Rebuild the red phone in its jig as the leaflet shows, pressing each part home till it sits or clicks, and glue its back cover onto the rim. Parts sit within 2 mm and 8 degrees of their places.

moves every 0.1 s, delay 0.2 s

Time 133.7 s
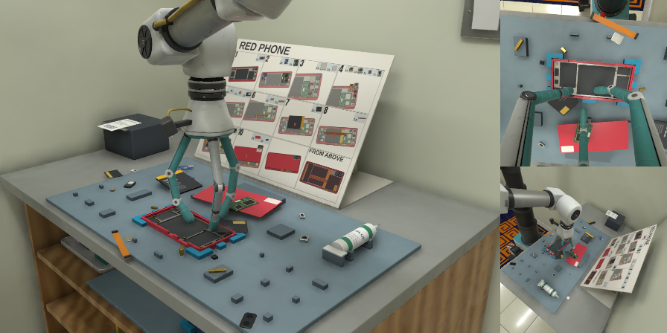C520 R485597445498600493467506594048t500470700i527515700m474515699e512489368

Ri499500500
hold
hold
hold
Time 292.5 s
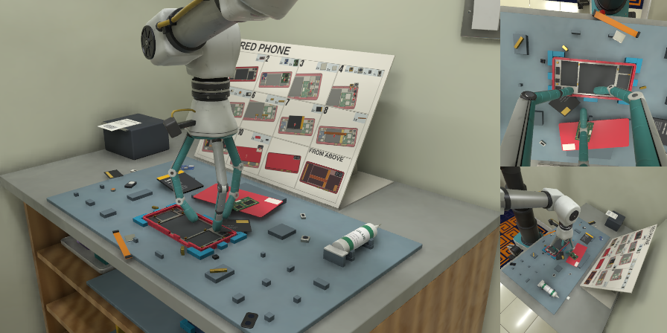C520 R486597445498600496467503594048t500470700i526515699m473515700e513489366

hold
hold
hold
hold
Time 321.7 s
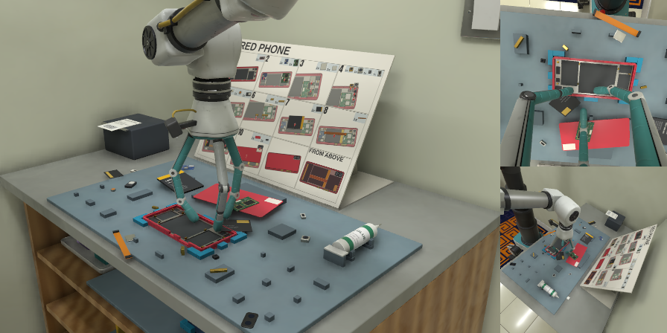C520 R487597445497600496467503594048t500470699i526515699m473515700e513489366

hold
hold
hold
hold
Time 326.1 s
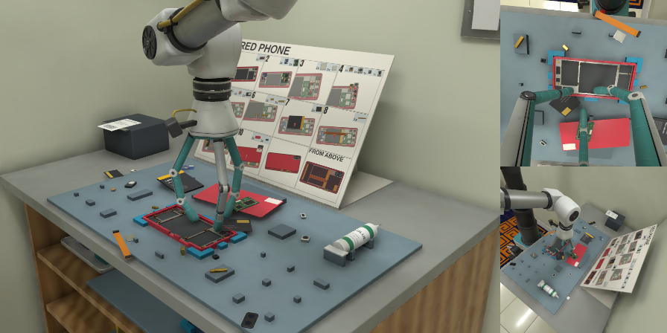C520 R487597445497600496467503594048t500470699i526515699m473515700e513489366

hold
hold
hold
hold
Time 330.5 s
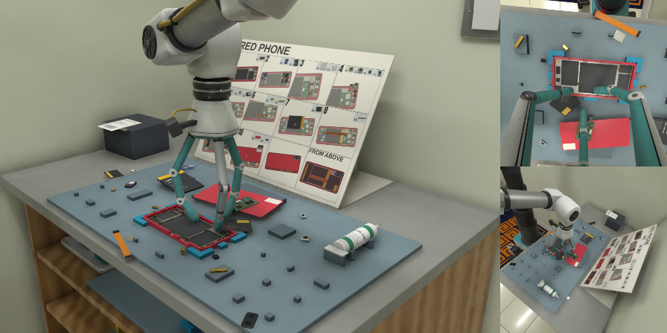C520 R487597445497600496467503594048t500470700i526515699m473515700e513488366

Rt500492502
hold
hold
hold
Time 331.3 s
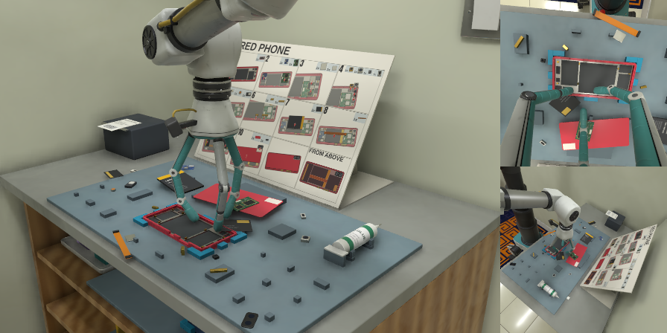C520 R487597445497600496467503594048t500470700i526515699m473515700e513488366

hold
hold
hold
hold
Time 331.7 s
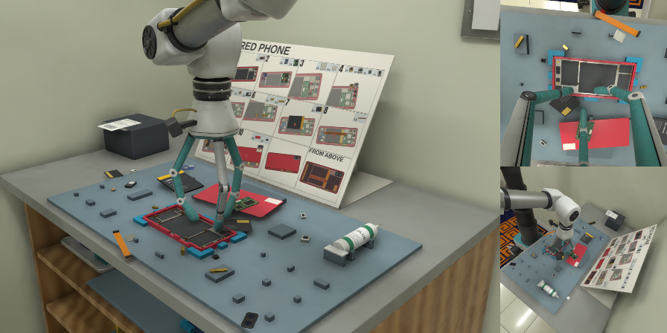C520 R487597445497600496467503594048t500470700i526515699m473515700e513488366

hold
hold
Rt500493501
hold
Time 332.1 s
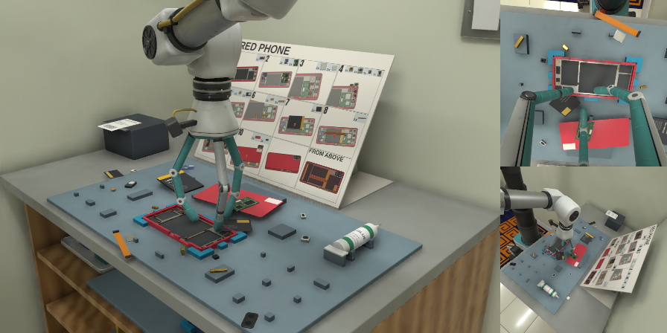C520 R487597445497600496467503594048t500470700i526515699m473515700e513488366

hold
hold
Rt500493503
hold
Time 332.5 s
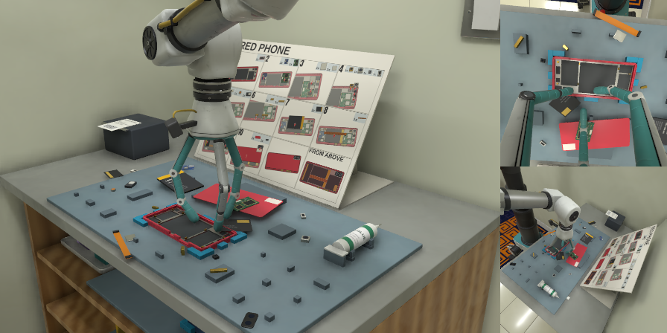C520 R487597445497600496467503594048t500470699i526515699m473515700e513489366

hold
hold
hold
hold
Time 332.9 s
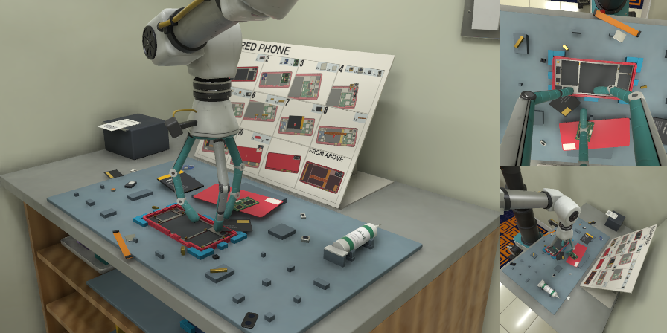C520 R487597445497600496467503594048t500470699i526515699m473515700e513489366

hold
hold
hold
hold
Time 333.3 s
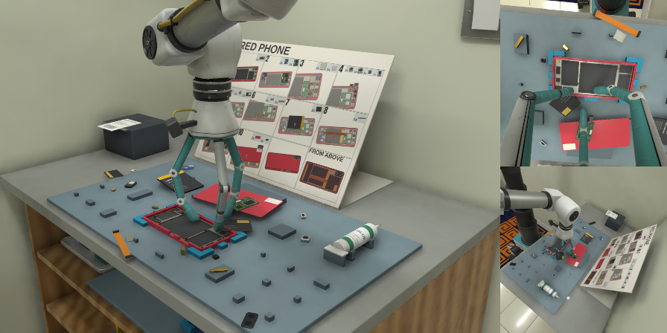C520 R487597445497600496467503594048t500470699i526515699m473515700e513489366

hold
Rt500492503
hold
hold
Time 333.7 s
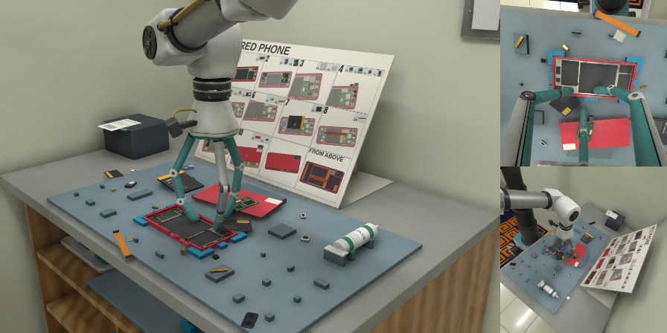C520 R487597445497600496467503594048t500470699i526515699m473515700e513489366

hold
hold
hold
Rt500492502
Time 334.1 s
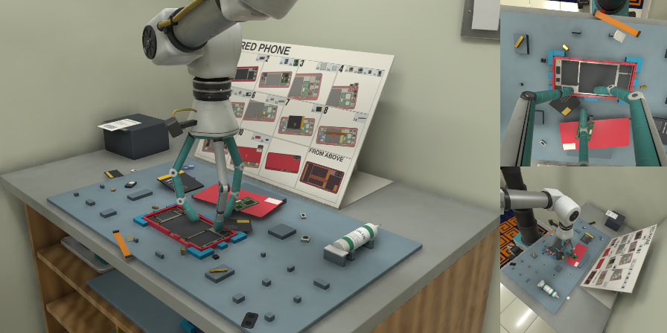C520 R487597445497600496467503594048t500470700i526515699m473515700e513488366

hold
hold
hold
hold
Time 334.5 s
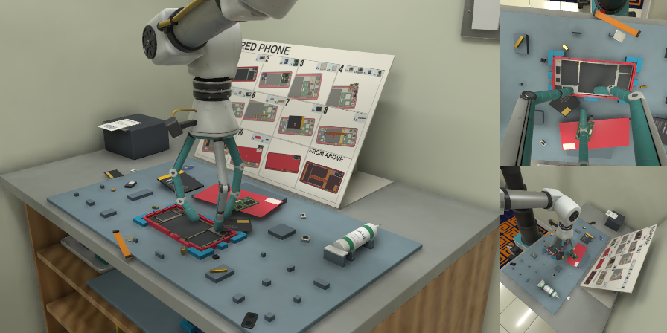C520 R487597445497600496467503594048t500470700i526515699m473515700e513488366

hold
hold
Rt500493502
hold
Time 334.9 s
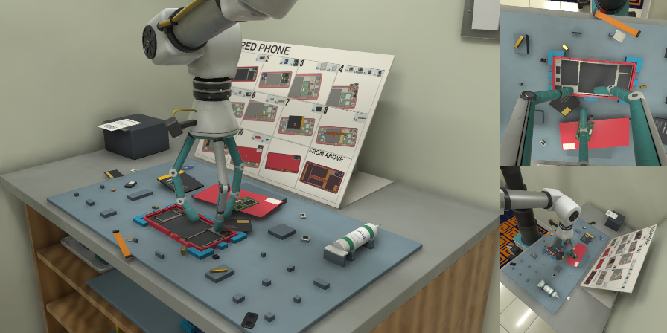C520 R487597445497600496467503594048t500470700i526515699m473515700e513488366

hold
hold
hold
hold
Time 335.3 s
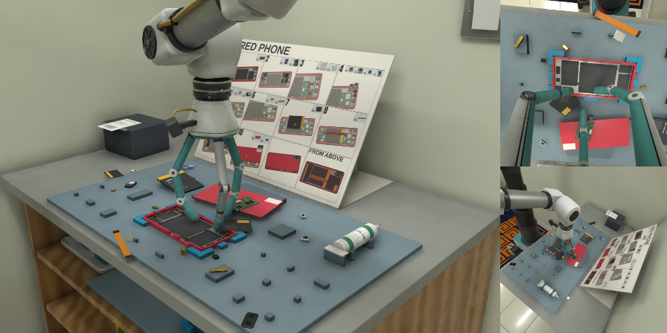C520 R487597445497600496467503594048t500470700i526515699m473515700e513488366

hold
hold
hold
Rt500493501
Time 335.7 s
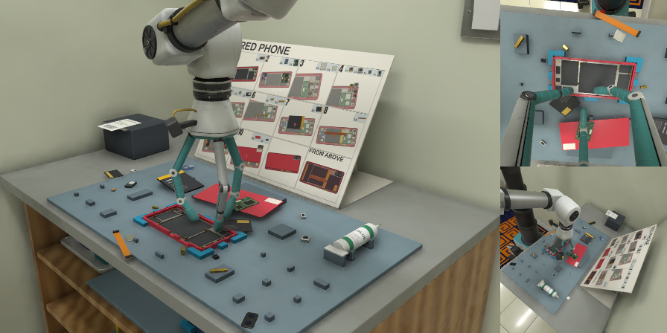C520 R487597445497600496467503594048t500470700i526515699m473515700e513488366

hold
hold
Rt500493502
hold
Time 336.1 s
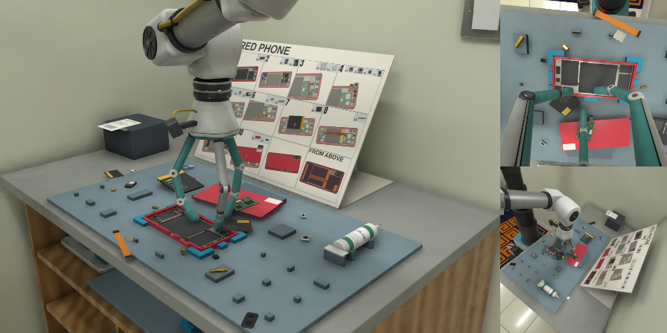C520 R487597445497600496467503594048t500470699i526515699m473515700e513489366

Rt500493503
hold
hold
hold
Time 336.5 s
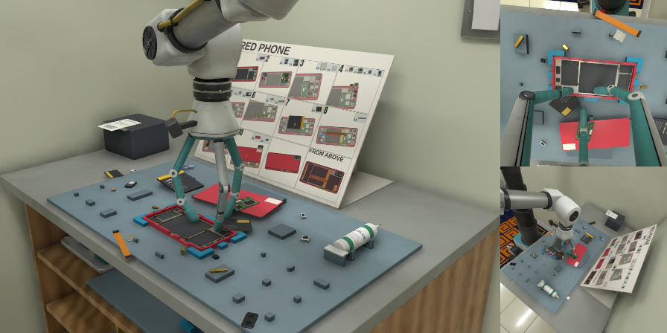C520 R487597445497600496467503594048t500470699i526515699m473515700e513489366

hold
hold
hold
hold
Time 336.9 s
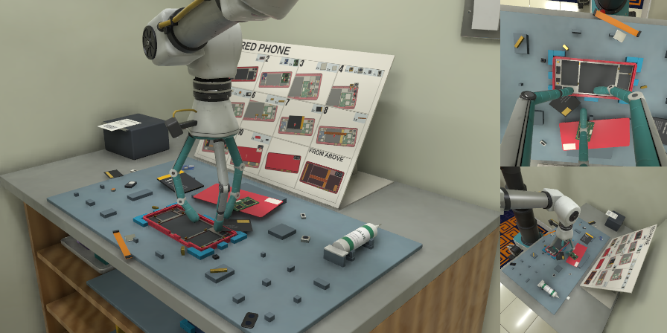C520 R487597445497600496467503594048t500470699i526515699m473515700e513489366

hold
hold
hold
hold
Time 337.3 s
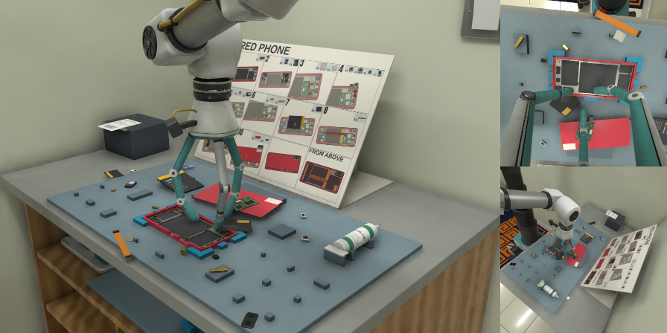C520 R487597445497600496467503594048t500470699i526515699m473515700e513489366

hold
hold
hold
Rt500492503
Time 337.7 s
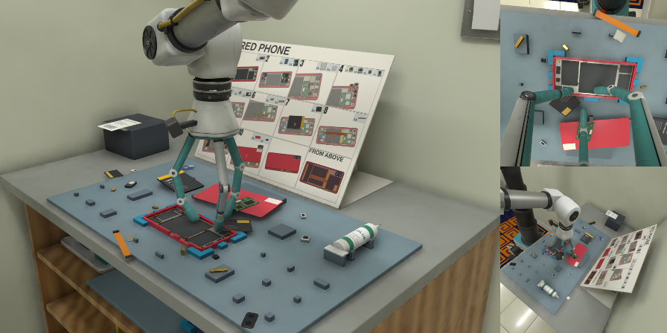C520 R487597445497600496467503594048t500470699i526515699m473515700e513489366

hold
hold
hold
hold
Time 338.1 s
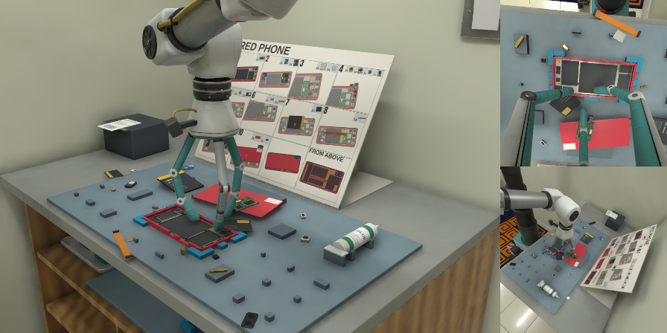C520 R487597445497600496467503594048t500470700i526515699m473515700e513488366

hold
hold
hold
hold
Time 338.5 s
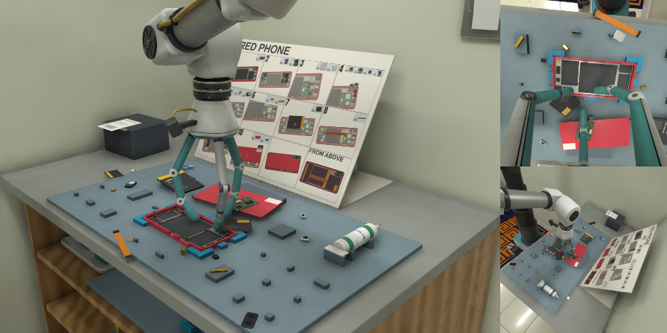C520 R487597445497600496467503594048t500470700i526515699m473515700e513488366

hold
hold
hold
Rt500493502
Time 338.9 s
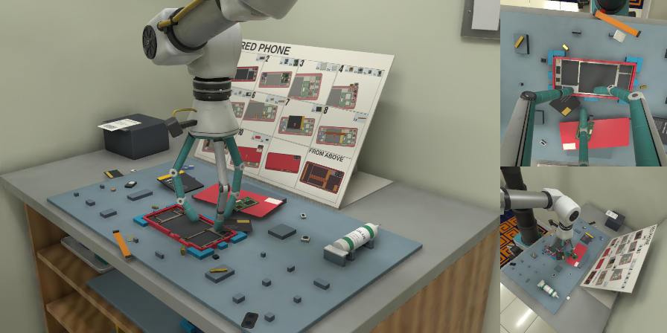C520 R487597445497600496467503594048t500470700i526515699m473515700e513488366

hold
hold
hold
hold
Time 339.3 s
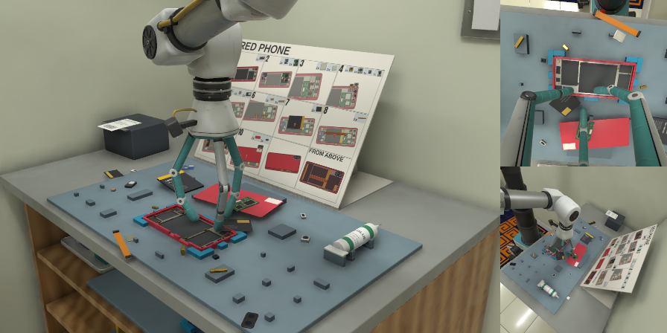C520 R487597445497600496467503594048t500470700i526515699m473515700e513488366

hold
hold
hold
hold
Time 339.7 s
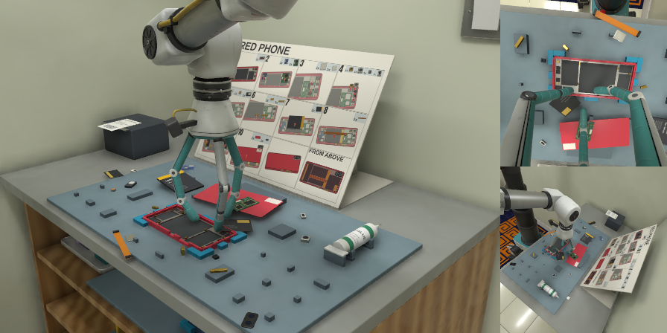C520 R487597445497600496467503594048t500470700i526515699m473515700e513488366

Rt500493501
hold
hold
hold
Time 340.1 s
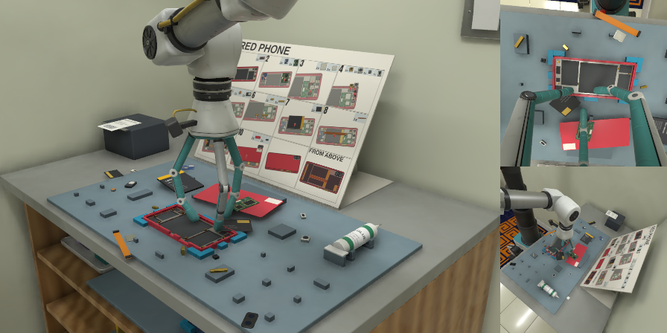C520 R487597445497600496467503594048t500470699i526515699m473515700e513488366

hold
Rt500493503
hold
hold
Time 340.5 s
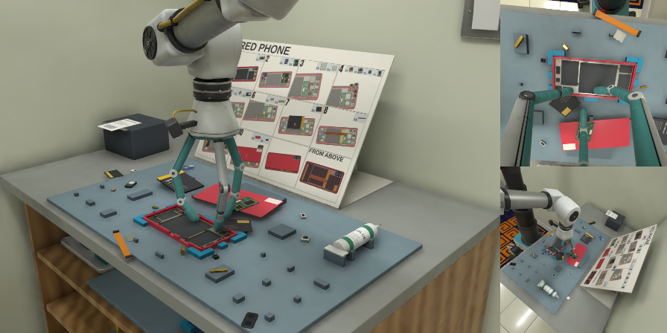C520 R487597445497600496467503594048t500470699i526515699m473515700e513489366

hold
hold
hold
hold
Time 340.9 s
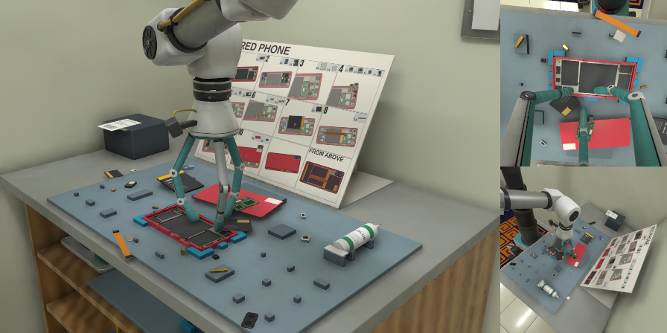C520 R487597445497600496467503594048t500470699i526515699m473515700e513488366

hold
hold
hold
hold
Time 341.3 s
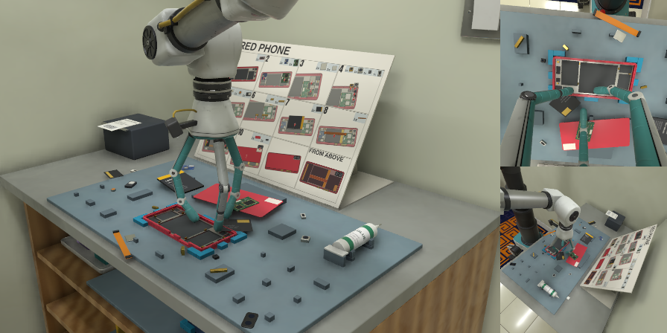C520 R487597445497600496467503594048t500470699i526515699m473515700e513488366

hold
hold
hold
hold
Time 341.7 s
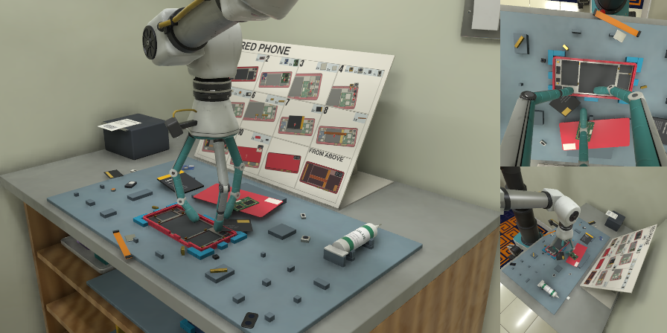C520 R487597445497600496467503594048t500470699i526515699m473515700e513488366

hold
Rt500492503
hold
hold
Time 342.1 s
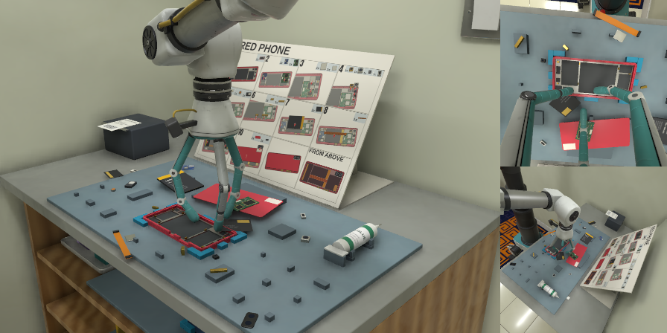C520 R487597445497600496467503594048t500470699i526515699m473515700e513488366

hold
hold
hold
Rt500492502
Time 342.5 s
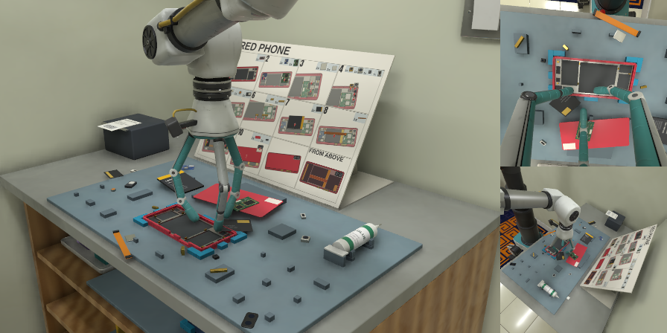C520 R487597445497600496467503594048t500470700i526515699m473515700e513488366

hold
hold
hold
hold
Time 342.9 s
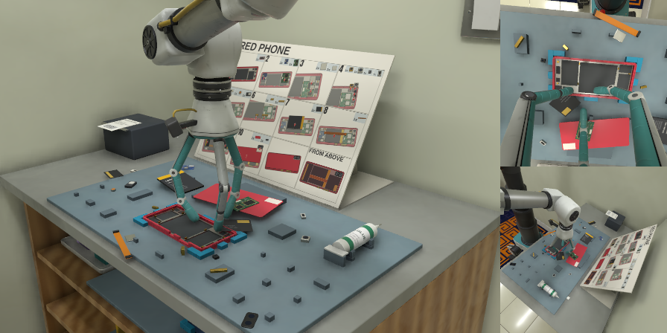C520 R487597445497600496467503594048t500470700i526515699m473515700e513488366

hold
hold
Rt500493501
hold
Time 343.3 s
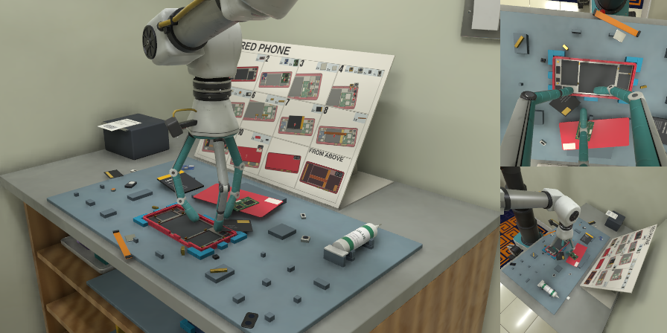C520 R487597445497600496467503594048t500470700i526515699m473515700e513488366

hold
hold
hold
Rt500493503
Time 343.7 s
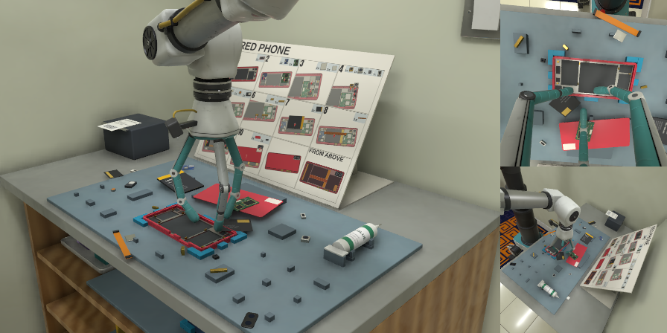C520 R487597445497600496467503594048t500470699i526515699m473515700e513489366

hold
hold
hold
hold
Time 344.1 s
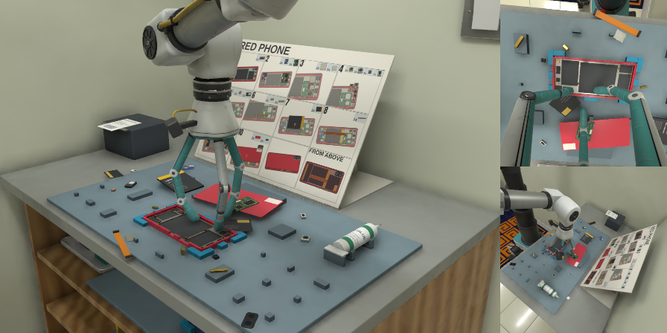C520 R487597445498600496467503594048t500470699i526515699m473515700e513489366

hold
hold
hold
hold
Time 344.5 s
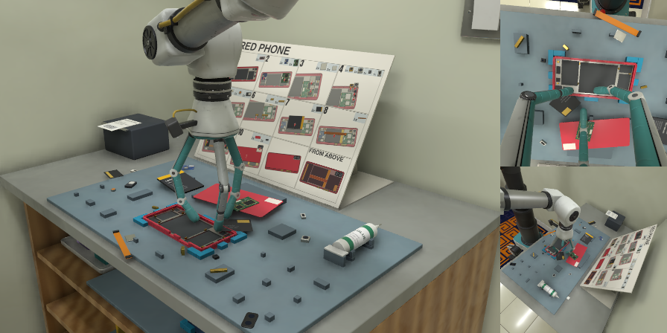C520 R487597445498600496467503594048t500470699i526515699m473515700e513488366

hold
hold
hold
hold
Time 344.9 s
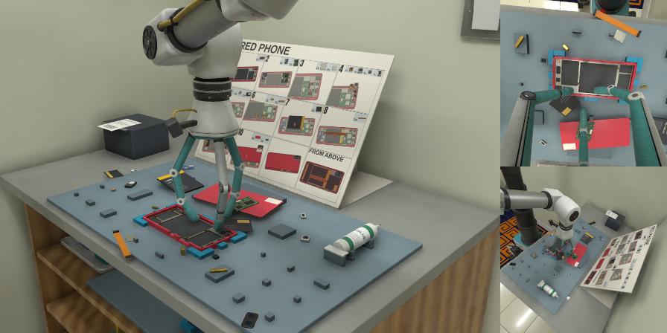C520 R487597445498600496467503594048t500470699i526515699m473515700e513488366

hold
hold
hold
hold
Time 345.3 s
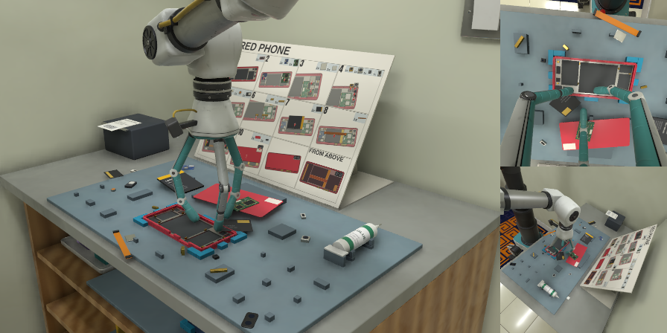C520 R487597445498600496467503594048t500470699i526515699m473515700e513488366

hold
hold
hold
hold
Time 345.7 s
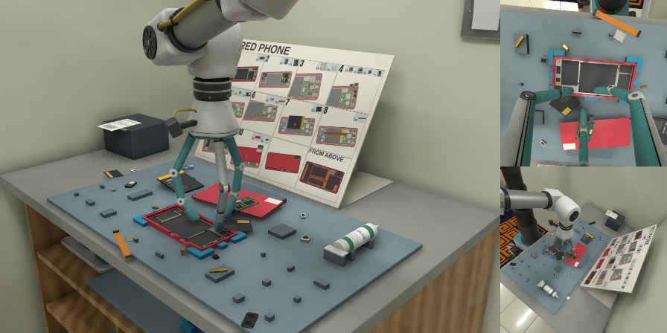C520 R487597445498600496467503594048t500470699i526515699m473515700e513488366

hold
hold
hold
hold
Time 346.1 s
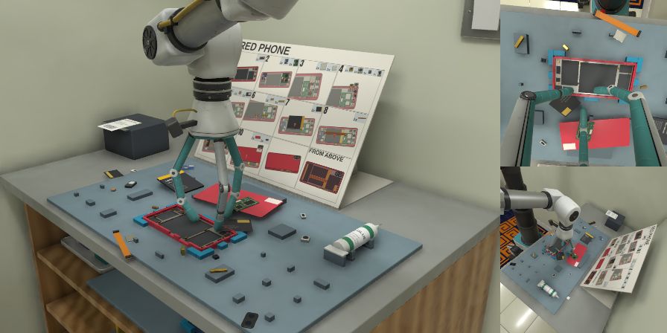C520 R487597445498600496467503594048t500470699i526515699m473515700e513488366

hold
hold
hold
hold
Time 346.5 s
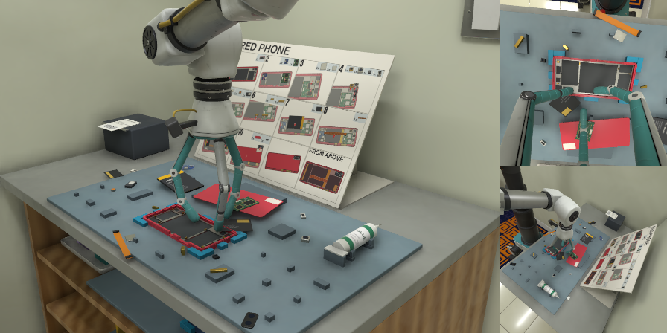C520 R487597445498600496467503594048t500470699i526515699m473515700e513488366

hold
hold
hold
hold
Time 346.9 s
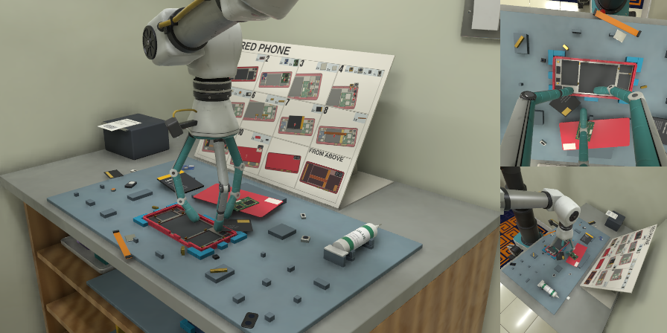C520 R487597445498600496467503594048t500470699i526515699m473515700e513488366

hold
hold
hold
hold
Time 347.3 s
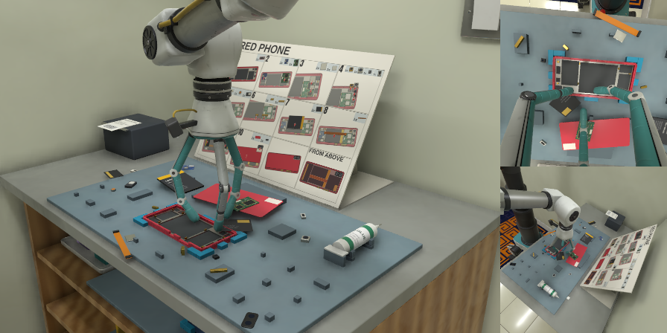C520 R487597445498600496467503594048t500470699i526515699m473515700e513488366

hold
hold
hold
hold
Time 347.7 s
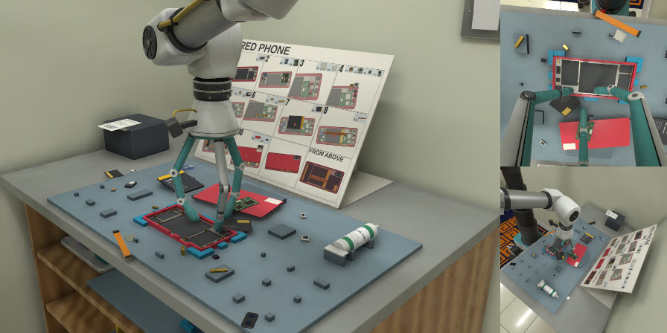C520 R487597445498600496467503594048t500470699i526515699m473515700e513488366

hold
hold
hold
hold
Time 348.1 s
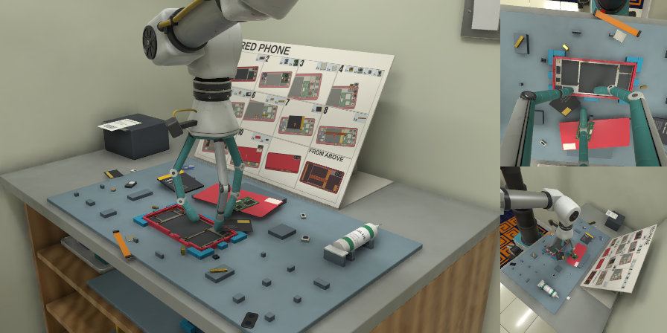C520 R487597445498600496467503594048t500470699i526515699m473515700e513488366

hold
hold
hold
hold
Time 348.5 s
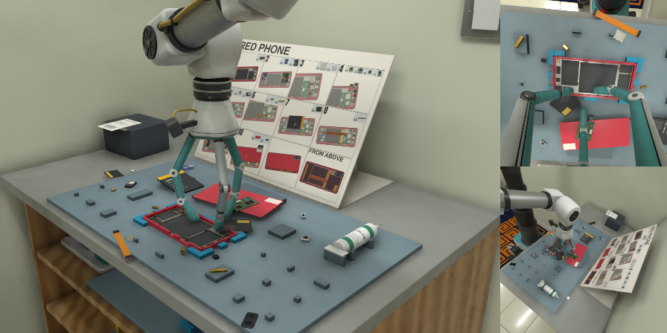C520 R487597445498600496467503594048t500470699i526515699m473515700e513488366

hold
hold
hold
hold
